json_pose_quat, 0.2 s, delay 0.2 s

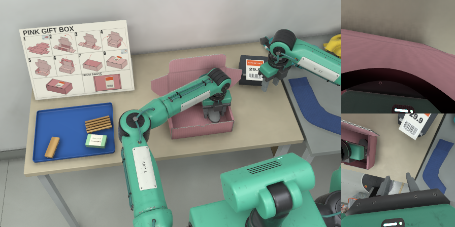R 588 -273 197, 0 0 -100, 34 -94 0, 45. L 632 -86 19, 0 0 -100, -10 -100 0, 59. Base. Camera -208 282 1286, 57 -13 -81, -24 -97 -1
{"right": {"position": [0.588, -0.273, 0.197], "rotation": [0.000, -0.985, -0.171, 0.001], "gripper": 0.045}, "left": {"position": [0.632, -0.086, 0.019], "rotation": [0.001, 0.999, -0.048, 0.001], "gripper": 0.059}, "base": [0.000, 0.000, 0.000]}

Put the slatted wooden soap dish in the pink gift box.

{"left": {"position": [0.632, -0.086, 0.047], "gripper": 0.066}}
